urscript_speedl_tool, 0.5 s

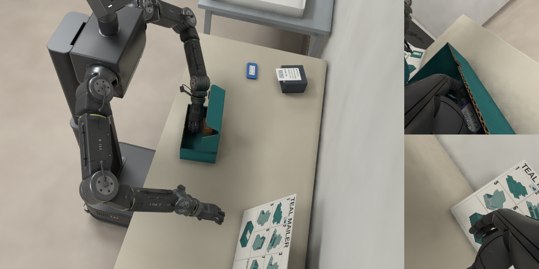R 113 1471 570, 13 99 -7, 99 -12 9, 62, tips 12 2 105, 18 77 105, 3 77 105, -10 77 102, -23 75 92. L 44 1547 1042, -1 100 0, 12 0 99, 51, tips 12 -7 104, 18 -71 106, 4 -71 105, -10 -69 102, -23 -68 92. Base. Camera 2373, 5 84 54, 100 -6 0

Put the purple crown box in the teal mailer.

speedl(in_tool([0.000, 0.000, 0.000, 0.00, 0.00, 0.00]), a=5) # right
rq_move(59) # right
set_thumb([0.000, 0.000, 0.000]) # right
set_index([0.000, 0.000, 0.000]) # right
set_middle([0.000, 0.000, 0.000]) # right
set_ring([0.000, 0.000, 0.000]) # right
set_little([0.000, 0.000, 0.000]) # right
speedl(in_tool([0.000, 0.001, 0.006, 0.00, 0.00, 0.00]), a=5) # left
rq_move(79) # left
set_thumb([0.000, 0.045, 0.006]) # left
set_index([0.000, -0.027, 0.003]) # left
set_middle([-0.001, -0.013, 0.000]) # left
set_ring([-0.002, -0.015, 0.001]) # left
set_little([0.000, -0.007, 0.000]) # left
set_base([0.000, 0.000, 0.000])
